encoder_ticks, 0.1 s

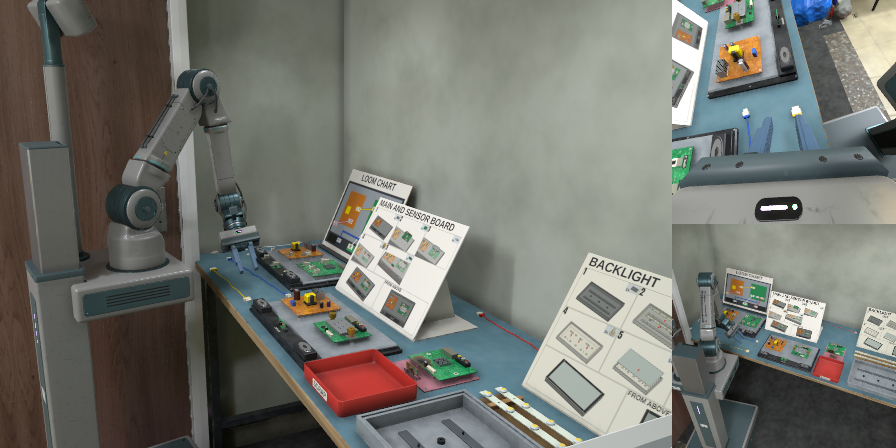R joints -16 31 -4 142 -65 46 0, 343 -92 902, -7 -70 -71, -97 22 -12, 32. Torso joints 547. Base. Camera -392 -1655 1431, 54 81 -23, 83 -55 0
1866,2402,2002,3668,1312,2567,2050,32,547,0,0,2048

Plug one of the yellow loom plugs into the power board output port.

1848,2482,1977,3694,1219,2575,2080,32,547,0,0,2048
